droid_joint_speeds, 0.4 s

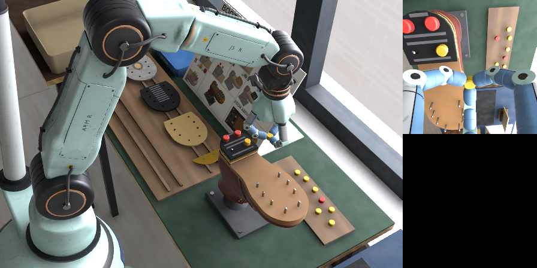R joints 11 10 99 2 61 23, 445 -84 1052, 2 0 -100, 82 -57 1, 11, tips 0 -14 131, 12 6 131, -12 7 131. Torso joints 249. Base. Camera -129 -738 1947, 35 60 -72, 86 -50 1

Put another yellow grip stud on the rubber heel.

[-0.12, -0.39, 0.65, -0.02, -0.26, 0.15, 1.00, 0.000, 0.000, 0.000, 0.000, 0.000, 0.000, 0.000, 0.000, 0.000, 0.000, 0.000, 0.000, 0.000]
